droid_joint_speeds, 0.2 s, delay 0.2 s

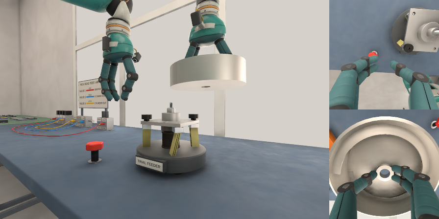R joints 136 43 -85 65 113 -99 -13, 571 -58 215, -1 0 -100, 41 91 0, 30, tips 0 -24 144, 12 24 146, -12 23 146. L joints 136 61 -94 84 -65 91 -68, 554 166 175, 0 0 -100, -45 -89 0, 25, tips 0 22 145, 12 -21 146, -12 -21 146. Torso joints 397. Base. Camera 188 9 144, 99 10 -2, 10 -99 0

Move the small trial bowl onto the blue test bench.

[-0.27, 0.39, -0.13, 0.44, -0.12, 0.31, -0.09, 0.87, 0.000, 0.000, 0.000, 0.000, 0.000, 0.000, 0.000, 0.000, 0.000, 0.02, -0.24, 0.03, -0.10, 0.03, -0.03, 0.14, 0.79, 0.000, 0.000, 0.000, 0.000, 0.000, 0.000, 0.000, 0.000, 0.000, -0.001, 0.000, 0.000, 0.00]
